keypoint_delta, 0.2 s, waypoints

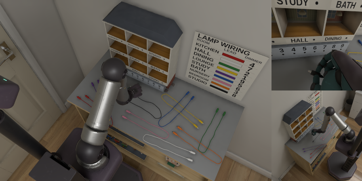R -85 1275 793, -26 86 43, 86 0 51, 0, tips 18 36 106, 19 57 108, 6 45 63, -10 43 56, -22 42 51. Base. Camera 1327, -4 85 52, 100 5 0

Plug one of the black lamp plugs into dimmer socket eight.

R513501484536502519540502507t503519489i504481487m500499500r500499500l501499501 B500500500
